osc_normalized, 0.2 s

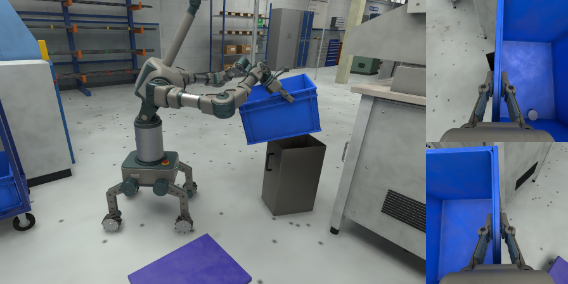R 780 -140 831, 80 -3 -60, -10 -99 -8, 12. L 729 156 830, 80 -3 -60, -10 -99 -8, 12. Base. Camera 402 -1416 1135, -1 92 -40, 100 1 2

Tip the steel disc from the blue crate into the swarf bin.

[0.000, -0.002, 0.000, 0.000, 0.000, 0.000, 0.99, 0.000, -0.002, 0.001, 0.000, 0.000, 0.000, 1.00, 0.331, -0.043, 0.101]
